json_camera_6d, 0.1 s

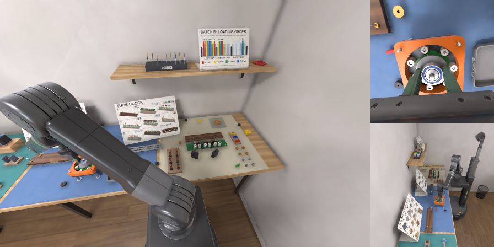R -574 210 701, 0 75 66, 99 -9 10, 40. Base. Head -9 41. Camera 723, 0 -75 -66
{"arm": {"position": [-0.574, 0.210, 0.701], "rotation": [-0.135, -0.654, 0.744, 0.991, -0.086, 0.104], "gripper": 0.040}, "base": [0.000, 0.000, 0.000], "head": [-0.149, 0.722]}

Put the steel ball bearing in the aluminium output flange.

{"arm": {"position": [-0.574, 0.212, 0.703], "rotation": [-0.135, -0.655, 0.743, 0.991, -0.087, 0.103], "gripper": 0.030}, "base": [0.000, 0.000, 0.000], "head": [-0.149, 0.722]}
